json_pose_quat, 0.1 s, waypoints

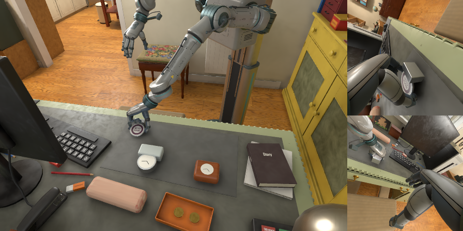R 580 -70 981, 0 0 -100, 93 37 0, 93, tips 15 -10 122, 21 103 119, 4 105 123, -13 105 119, -28 101 98. L 737 213 774, 27 27 -92, -70 72 1, 36, tips 15 -7 122, 15 -84 123, 6 -33 79, -8 -29 71, -16 -30 62. Camera 912 853 1410, -37 -65 -66, -86 51 -3
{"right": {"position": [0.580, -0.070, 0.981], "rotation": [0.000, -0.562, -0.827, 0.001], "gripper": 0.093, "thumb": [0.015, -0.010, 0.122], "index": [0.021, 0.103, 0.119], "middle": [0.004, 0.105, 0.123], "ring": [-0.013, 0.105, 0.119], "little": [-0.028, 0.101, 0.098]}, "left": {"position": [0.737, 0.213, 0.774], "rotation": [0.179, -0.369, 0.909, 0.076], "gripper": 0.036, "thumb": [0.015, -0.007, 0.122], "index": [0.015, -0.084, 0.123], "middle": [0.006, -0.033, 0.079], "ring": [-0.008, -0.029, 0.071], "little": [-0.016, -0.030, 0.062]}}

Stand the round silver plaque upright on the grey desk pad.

{"left": {"position": [0.736, 0.212, 0.788], "rotation": [0.177, -0.374, 0.907, 0.074], "gripper": 0.021, "thumb": [0.016, -0.021, 0.121], "index": [0.016, -0.073, 0.123], "middle": [0.007, -0.031, 0.073], "ring": [-0.008, -0.028, 0.065], "little": [-0.016, -0.031, 0.058]}}
